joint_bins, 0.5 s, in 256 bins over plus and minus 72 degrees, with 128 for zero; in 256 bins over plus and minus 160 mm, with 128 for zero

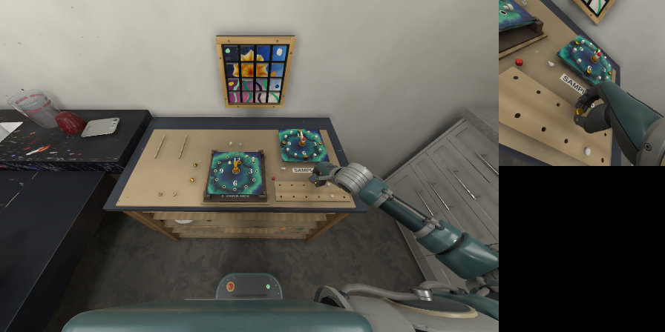R joints 11 65 -32 115 33 -55 45, 479 -285 854, 0 0 -100, 100 1 0, 10, tips 16 35 124, 23 61 125, 6 59 125, -10 43 56, -22 41 51. Torso joints 743. Base. Head 0 54. Camera 126 -5 1455, 59 0 -81, 0 -100 0

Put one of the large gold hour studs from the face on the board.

128 128 128 127 129 129 127 0 127 127 128 128 128 128 128 129 128 128 128 128 128 128 128 128 128 128 128 128 128
